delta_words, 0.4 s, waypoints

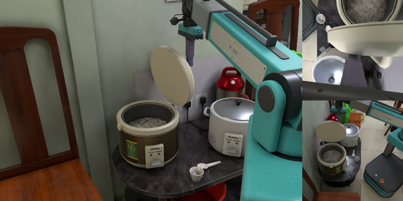R 156 419 1204, 1 100 0, -40 0 91, 0. Camera 1284, -1 44 90, 100 3 0

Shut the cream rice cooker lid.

R left 70 down 6 near 46 tipaway 0
